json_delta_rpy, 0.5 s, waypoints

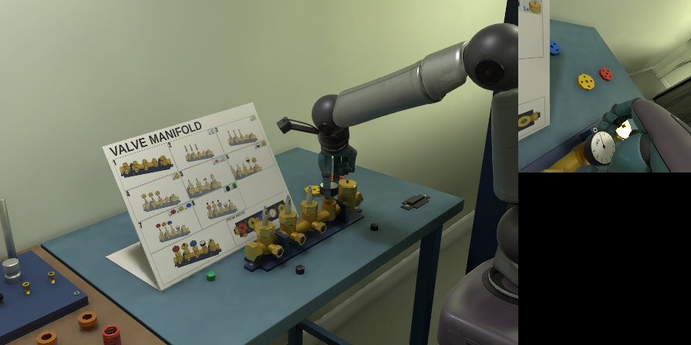R 501 17 103, -1 0 -100, 48 -88 -1, 52, tips 15 13 125, 24 80 126, 6 80 126, -10 41 63, -22 40 57. Base. Camera -217 966 632, 65 -65 -38, -71 -70 -1

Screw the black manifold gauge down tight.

{"arm": {"position": {"x": -0.2, "y": 2.4, "z": -0.1}, "rotation": {"roll": 0.2, "pitch": -0.6, "yaw": 49.2}, "grip": 0.53, "thumb": {"thumb_x": 0.0, "thumb_y": 0.2, "thumb_z": 0.0}, "index": {"index_x": 0.0, "index_y": 0.3, "index_z": 0.0}, "middle": {"middle_x": 0.0, "middle_y": 0.7, "middle_z": 0.0}, "ring": {"ring_x": 0.0, "ring_y": -0.1, "ring_z": 2.6}, "little": {"little_x": 0.3, "little_y": -0.2, "little_z": 2.6}}}
